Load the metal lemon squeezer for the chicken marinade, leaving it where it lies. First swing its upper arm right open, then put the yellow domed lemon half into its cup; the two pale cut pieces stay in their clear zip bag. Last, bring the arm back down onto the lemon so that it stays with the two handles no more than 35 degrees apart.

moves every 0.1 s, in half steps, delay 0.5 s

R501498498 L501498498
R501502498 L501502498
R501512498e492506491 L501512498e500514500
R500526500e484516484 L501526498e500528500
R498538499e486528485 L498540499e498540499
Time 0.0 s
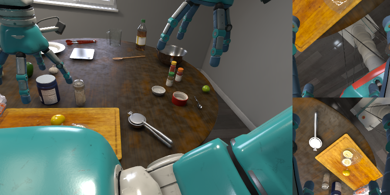C535 R532526337501600500403501475126t500427623i572500623m500572623r428500623e572497282 L445559339500600500597500525126t500573623i573500623m500427623r427500623e378523316

R498550499e491536489 L498550499e497546501
R500552500e493538489 L501552498e497548503
R501546498e494538492 L503544499e499546502
R501538498e494536494 L501538498e499540502
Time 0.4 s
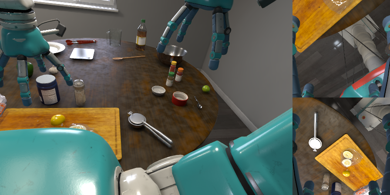C535 R532528337501600500403501475126t500427623i572500623m500572623r428500623e572498282 L445561339500600500597500525126t500573623i573500623m500427623r427500623e378524316

R501536498e493536496 L501536498e499538502
R501538498e493538496 L501538498e499540502
R501540498e493538496 L500538500e499542502
R501538498e493538496 L500538500e499542502
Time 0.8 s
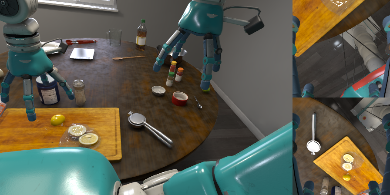C535 R532539338501600500403501475126t500427623i572500623m500572623r428500623e569505279 L444572339500600500597500525126t500573623i573500623m500427623r427500623e378533317

R501540498e493538496 L501540498e499544502
R501540498e491538495 L501540498e499542502
R499532497e489536494 L501530498e499538502
R499518497e491526497 L501518498e500526500
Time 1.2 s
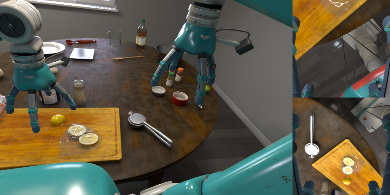C535 R532548337501600500403501475126t500427623i572500623m500572623r428500623e568513278 L445581339500600500597500525126t500573623i573500623m500427623r427500623e378542317

hold
hold
hold
hold
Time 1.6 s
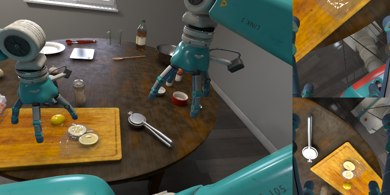C535 R532557337501600500403501475126t500427623i572500623m500572623r428500623e566521277 L445590339500600500597500525126t500573623i573500623m500427623r427500623e377551317

hold
R501500503t500507500i494500500m500494500r506500500
R501502504t500512500i488500500m500488500r512500500e508508513
R501502504t500511500i489500500m500489500r511500500
